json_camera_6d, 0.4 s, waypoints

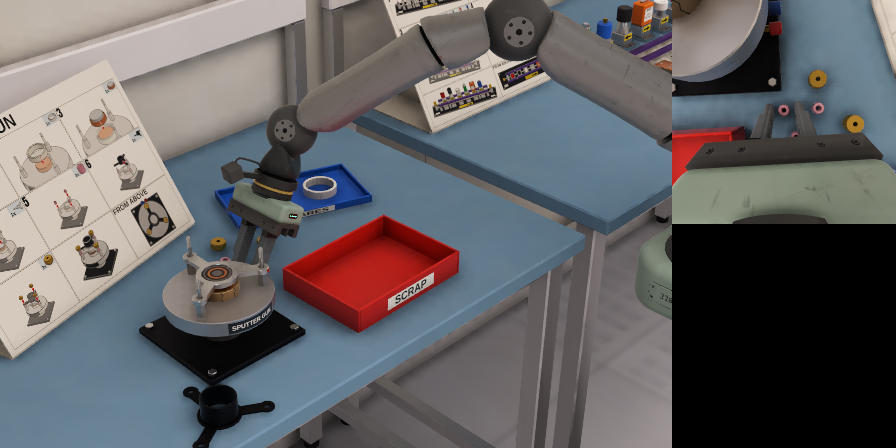R -137 68 1710, -32 93 17, -71 -35 61, 29. Base. Camera 1810, -2 -86 -51
{"arm": {"position": [-0.137, 0.068, 1.710], "rotation": [-0.633, -0.074, -0.771, -0.706, -0.354, 0.613], "gripper": 0.029}, "base": [0.000, 0.000, 0.000]}

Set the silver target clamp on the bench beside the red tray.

{"arm": {"position": [-0.142, -0.041, 1.621], "rotation": [-0.786, -0.076, -0.614, -0.530, -0.429, 0.731], "gripper": 0.069}, "base": [0.000, 0.000, 0.000]}
